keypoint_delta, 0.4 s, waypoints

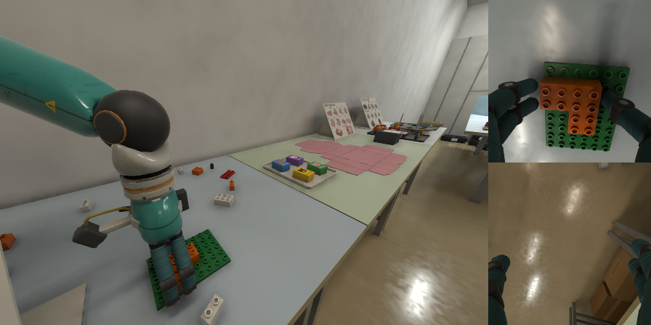R 501 44 -28, 0 100 0, -87 0 49, 126, tips 0 -75 146, 12 74 147, -12 74 147. L -120 264 182, 2 100 -4, -61 4 79, 67, tips 0 42 144, 12 -41 146, -12 -42 146. Base. Head 22 22. Camera 293, 0 38 92, 100 0 0

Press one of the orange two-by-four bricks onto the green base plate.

R500501500500500500500500500i500500500m500500500 L500478499515499479485501518t500487501i500512500m500512500
